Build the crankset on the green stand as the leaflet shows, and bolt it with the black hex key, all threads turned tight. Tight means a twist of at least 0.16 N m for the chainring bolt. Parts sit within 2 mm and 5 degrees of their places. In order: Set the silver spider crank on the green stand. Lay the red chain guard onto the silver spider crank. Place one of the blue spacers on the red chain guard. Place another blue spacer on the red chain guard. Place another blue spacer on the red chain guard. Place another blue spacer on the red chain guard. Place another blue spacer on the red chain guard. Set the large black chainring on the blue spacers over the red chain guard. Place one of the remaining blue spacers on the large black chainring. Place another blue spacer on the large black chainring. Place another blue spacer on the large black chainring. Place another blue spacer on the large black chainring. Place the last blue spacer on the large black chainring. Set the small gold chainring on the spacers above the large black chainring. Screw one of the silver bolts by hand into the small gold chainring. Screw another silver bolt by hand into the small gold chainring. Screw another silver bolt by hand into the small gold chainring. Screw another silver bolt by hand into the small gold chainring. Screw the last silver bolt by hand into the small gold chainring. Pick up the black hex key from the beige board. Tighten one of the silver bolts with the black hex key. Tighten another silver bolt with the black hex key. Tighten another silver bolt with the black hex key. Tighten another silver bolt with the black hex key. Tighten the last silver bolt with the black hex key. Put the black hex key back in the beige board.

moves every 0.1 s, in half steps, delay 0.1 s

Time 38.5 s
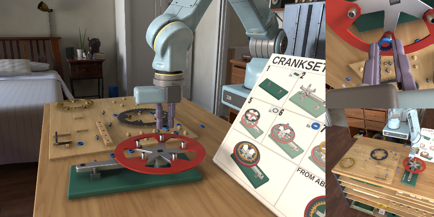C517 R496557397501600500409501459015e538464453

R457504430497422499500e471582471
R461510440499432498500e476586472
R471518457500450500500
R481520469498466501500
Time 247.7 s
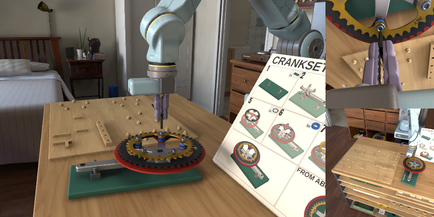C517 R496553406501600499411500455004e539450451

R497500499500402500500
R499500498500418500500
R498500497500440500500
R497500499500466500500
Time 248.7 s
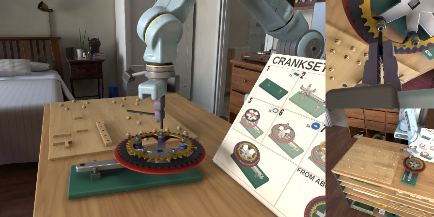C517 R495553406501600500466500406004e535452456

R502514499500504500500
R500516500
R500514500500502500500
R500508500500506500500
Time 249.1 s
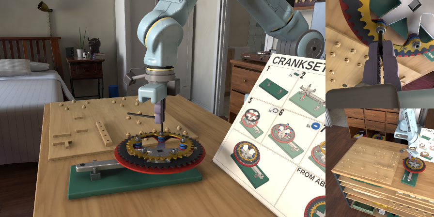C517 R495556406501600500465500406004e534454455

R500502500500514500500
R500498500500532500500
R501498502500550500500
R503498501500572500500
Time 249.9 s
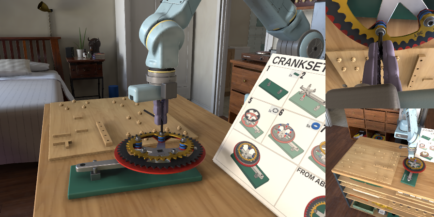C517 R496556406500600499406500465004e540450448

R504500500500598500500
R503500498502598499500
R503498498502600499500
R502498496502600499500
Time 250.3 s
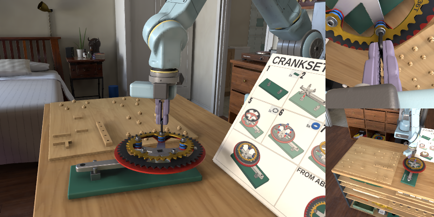C517 R497556406500600499408500539004e545449442

R502500496500598500500
R502500496500602500500
R501500494500602500500
R500500496502598499500
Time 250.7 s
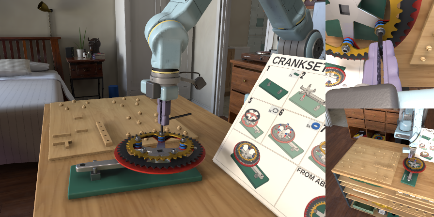C517 R498556405499600500459500591004e551450434

R500500496499598498500e526510458
R498500497499600498500
R498500497500600500500
R496500498502600499500
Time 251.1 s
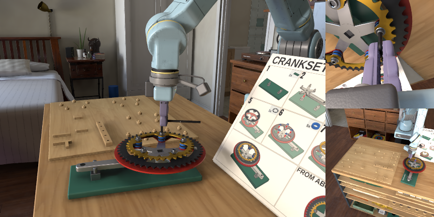C517 R497556404500600501533499595004e556452425

R496500498500598500500
R496500498500598500500
R496500498500600500500
R496500500500598500500
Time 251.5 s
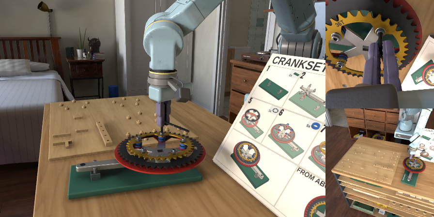C517 R496556404500600502588499547004e560456417

R496500500498600501500
R497500502498600501500
R497500502498598501500
R495500503500600500500
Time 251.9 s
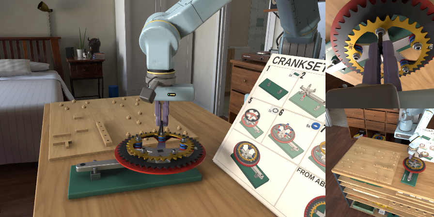C517 R495556404501600501597499474004e564461410

R497500502500596500500
R498500504500582500500
R499498503498560501500
R498492501
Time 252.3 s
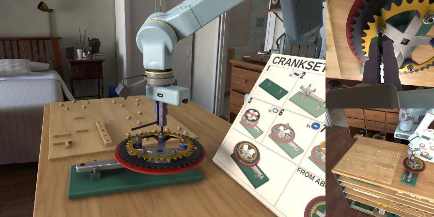C517 R495556404502600500561499421004e566466405

R500484500501498502500
R500484500501470502500
R502488499500450500500
R501494497500428500500
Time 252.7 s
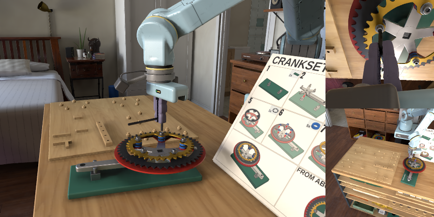C517 R495553404501600500571499430004e567463407

R502498496500410500500
R503500498502402499500
R503500498502400499500
R503500498500398500500
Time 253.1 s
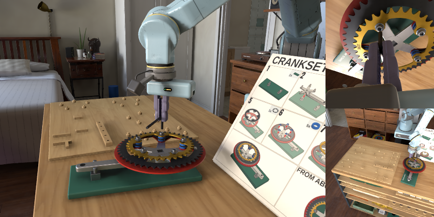C517 R495553404501600501600499494004e563458414

R504498500500402500500
R504498500500400500500
R506500501500402500500
R506500501500400500500
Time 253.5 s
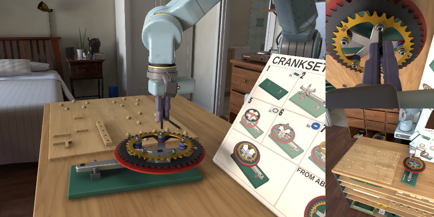C517 R496553404500600501583500556004e559452422

R504500502500400500500
R502498503500402500500
R503500505500402500500
R502500503500402500500
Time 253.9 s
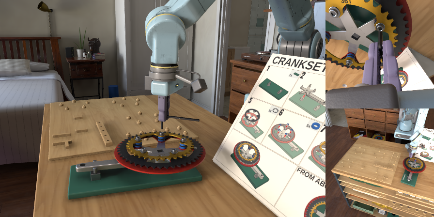C517 R497553404500600500523500597004e555449430

R502500503500400500500
R500500504500400500500
R500500504500400500500
R499500506500400500500
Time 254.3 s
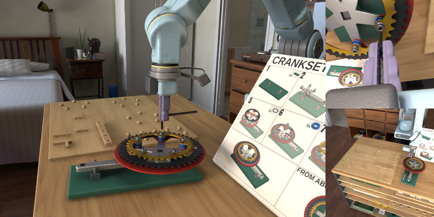C517 R498553405500600500442500582004e550448437

R498500504498400501500
R498498504498402501500
R497498502500400500500
R497500502500402500500
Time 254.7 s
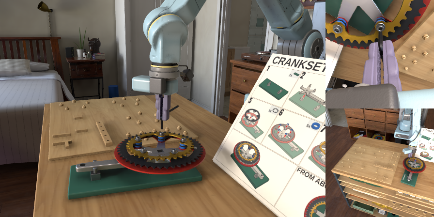C517 R497553406500600499404500529004e544448445

R495502503500400500500
R494500501498402501500
R496500500498398501500
R497500499500400500500
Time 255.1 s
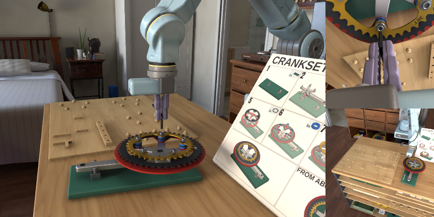C517 R496553406501600499410500456004e539450452

R496500498500404500500
R496500498500418500500
R497500499500440500500
R499500498500468500500
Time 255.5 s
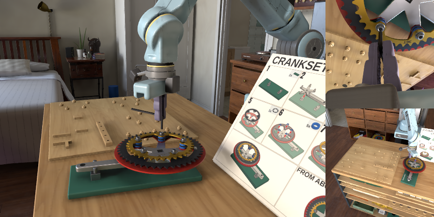C517 R495553406501600499456500410004e535452456

R499500498500488500500
R500500500
hold
hold
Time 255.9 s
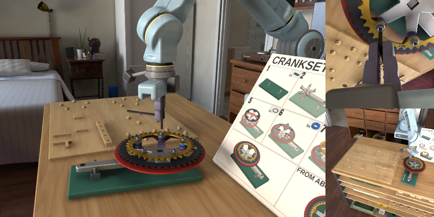C517 R495553406502600499465500406004e535453457

R500508500500502500500
R500514500500504500500
R500516500
R500514500500502500500
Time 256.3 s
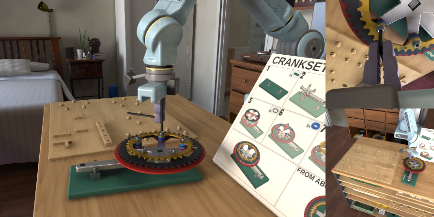C517 R495555406502600499464500407004e534454456

R500508500500506500500
R500502500500514500500
R500498500500530500500
R501498502500550500500
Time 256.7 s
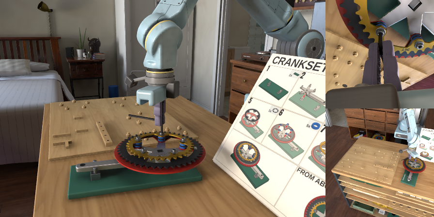C517 R495556406502600499452500412004e535454455

R503498501501574502500
R503498501501590502500e527484467
R504498500500600500500
R504498500500600500500
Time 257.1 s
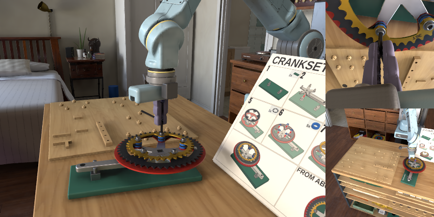C517 R496556406501600498409500458004e539451450

R504500500500600500500
R503500498502600499500
R503498498502600499500
R502498496503600501500
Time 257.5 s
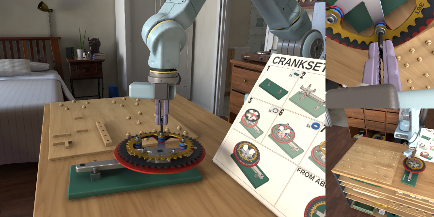C517 R497556406500600499405500531004e544449443

R502498496501602502500
R502500496500600500500
R501500494499600498500
R500500496500600500500
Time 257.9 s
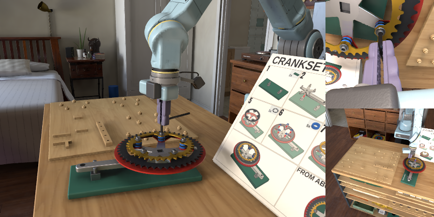C517 R497556405499600500453500588004e550450435

R500500496500602500500
R500500496500602500500
R498500497499600498500
R498500497499598498500
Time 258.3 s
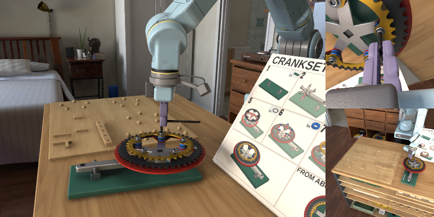C517 R497556404499600501536500593004e555451427

R496500498499600498500
R496498498500600500500
R496500498500602500500
R494500499500600500500
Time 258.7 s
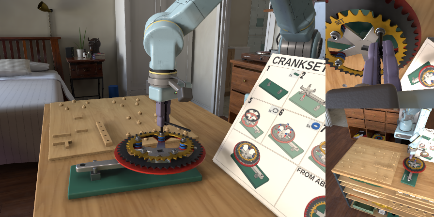C517 R496556404500600501586499551004e559455419

R496500500499600498500
R496500500500600500500e522528463
R497500502500602500500
R497500502498596501500
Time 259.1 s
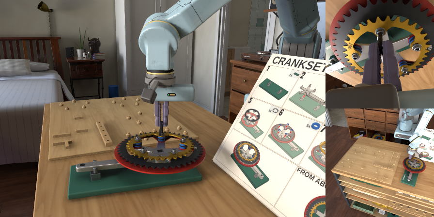C517 R495556404502600501598499479004e563461411

R495500503498590501500
R497500502500578500500
R498498501501560502500
R498498501499544503500
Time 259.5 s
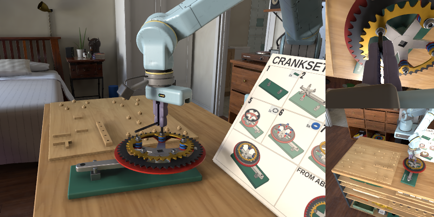C517 R495556404501600500570499429004e566466406

R498500501498524501500
hold
hold
R499498498500484500500
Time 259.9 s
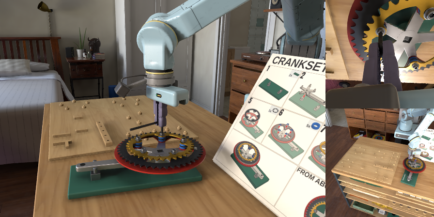C517 R495556404501600500563499422004e567466405

R499496498500468500500
R500490500500474500500
R500484500500488500500
R501486497500476500500
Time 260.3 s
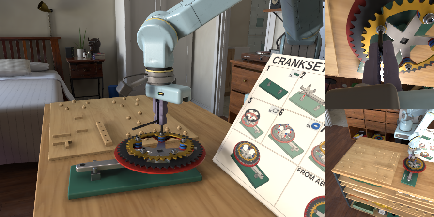C517 R495554404501600500574499433004e566464407

R501490494500452500500
R500492493500428500500
R500496488500414500500
R498496485500408500500
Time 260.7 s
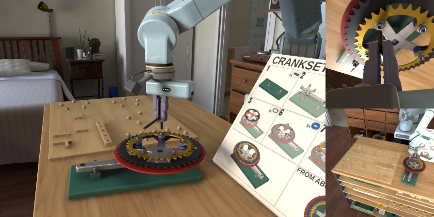C517 R495553403501600500597500476004e564459412

R497496480502406499500
R496496479502404499500
R495498477500406500500
R494498475500404500500
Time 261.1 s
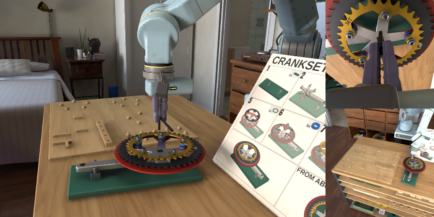C517 R494552398500600501589499546004e560457417

R493496474500406500500
R492498472500404500500
R492498472500404500500
R492500472500406500500
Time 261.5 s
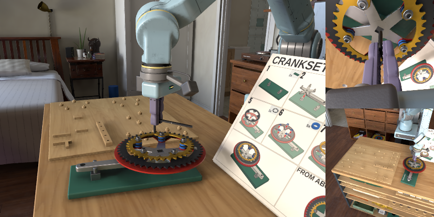C517 R492552392500600501536499593004e555457422

R491500475500406500500
R491500475500404500500
R490498476498406501500
R491500477498404501500
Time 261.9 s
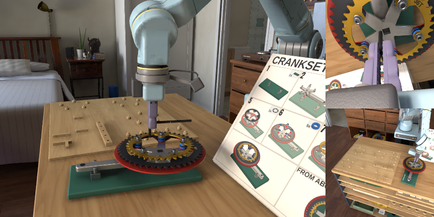C517 R490552386499600500458500591004e549459425

R491502482500404500500
R491502482500404500500
R491502485500404500500
R491500489500406500500
